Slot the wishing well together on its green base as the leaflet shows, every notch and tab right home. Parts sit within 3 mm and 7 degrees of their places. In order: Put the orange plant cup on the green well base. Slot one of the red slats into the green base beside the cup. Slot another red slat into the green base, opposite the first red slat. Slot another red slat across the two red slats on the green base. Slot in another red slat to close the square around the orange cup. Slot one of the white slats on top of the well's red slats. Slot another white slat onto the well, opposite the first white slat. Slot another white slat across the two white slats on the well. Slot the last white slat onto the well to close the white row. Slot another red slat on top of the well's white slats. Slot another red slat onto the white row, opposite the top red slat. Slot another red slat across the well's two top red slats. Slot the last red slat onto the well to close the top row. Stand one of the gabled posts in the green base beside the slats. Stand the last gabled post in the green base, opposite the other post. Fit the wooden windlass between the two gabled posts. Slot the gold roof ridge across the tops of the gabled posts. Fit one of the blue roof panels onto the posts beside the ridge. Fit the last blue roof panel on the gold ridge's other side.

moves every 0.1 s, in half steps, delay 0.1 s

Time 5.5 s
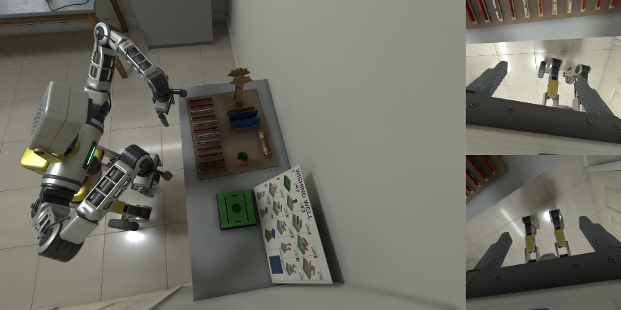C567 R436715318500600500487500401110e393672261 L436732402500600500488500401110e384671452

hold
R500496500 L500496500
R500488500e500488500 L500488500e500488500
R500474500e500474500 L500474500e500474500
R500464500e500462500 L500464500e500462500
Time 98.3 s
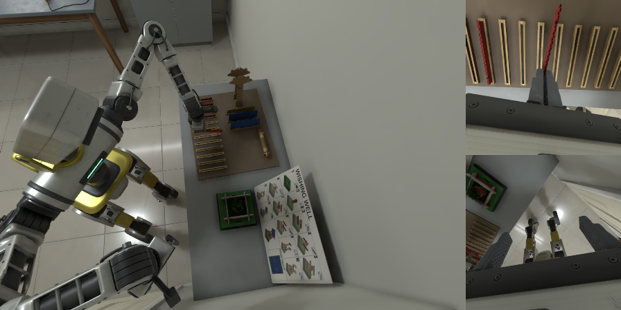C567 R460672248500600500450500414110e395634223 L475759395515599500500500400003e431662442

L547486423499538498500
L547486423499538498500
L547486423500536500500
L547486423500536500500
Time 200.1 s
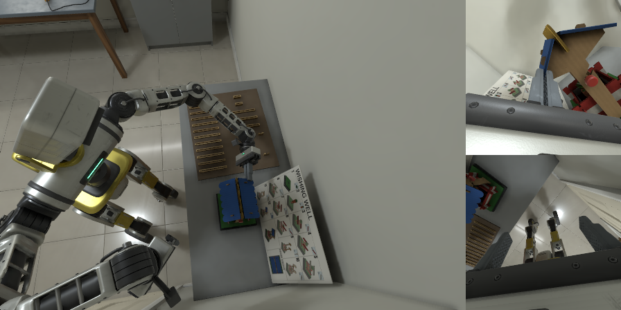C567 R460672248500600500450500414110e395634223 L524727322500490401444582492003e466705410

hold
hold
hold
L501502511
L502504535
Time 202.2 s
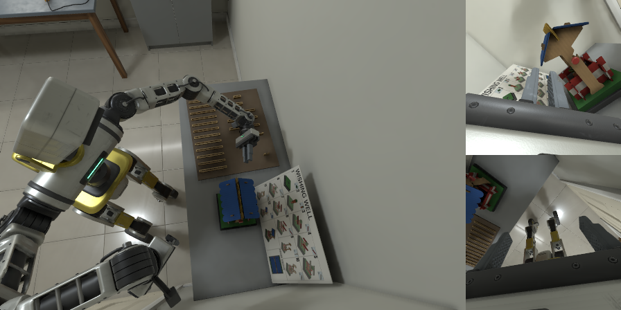C567 R460672248500600500450500414110e395634223 L524729345500490401444582492016e462703418

done
